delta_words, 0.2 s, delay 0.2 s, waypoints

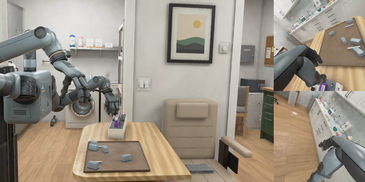R -222 163 1044, 0 100 1, 86 0 -51, 96, tips 17 -13 122, 29 106 123, 6 107 125, -18 107 121. L -154 388 1839, 3 100 -5, -66 6 75, 35, tips 17 -21 123, 26 -72 125, 6 -72 124, -13 -40 66. Base. Camera 1424, 0 13 99, 100 -3 0

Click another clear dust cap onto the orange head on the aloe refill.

R near 1t500500500 L left 10 down 20 near 120 cw 16 close 1t500500500i501499500m500500500r500500500 B500500500
